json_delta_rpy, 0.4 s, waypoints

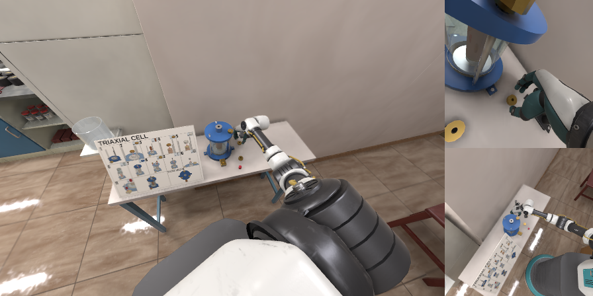R 506 -503 39, 0 0 -100, 100 6 0, 40, tips 15 19 125, 24 74 125, 7 74 125, -10 40 66, -22 39 59. Base. Head -35 50. Camera 57 -50 714, 52 -37 -77, -58 -81 0

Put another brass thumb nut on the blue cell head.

{"arm": {"position": {"x": 0.0, "y": 0.0, "z": -22.0}, "rotation": {"roll": 0.0, "pitch": 0.1, "yaw": -0.1}, "thumb": {"thumb_x": 0.1, "thumb_y": -0.2, "thumb_z": 0.0}, "index": {"index_x": 0.0, "index_y": 0.1, "index_z": 0.0}, "middle": {"middle_x": 0.0, "middle_y": 0.3, "middle_z": 0.2}, "ring": {"ring_x": 0.0, "ring_y": 0.0, "ring_z": 0.1}, "little": {"little_x": 0.5, "little_y": 0.1, "little_z": -0.6}}, "base": {"forward": 0.1, "left": 0.1, "turn_left": 0.0}}
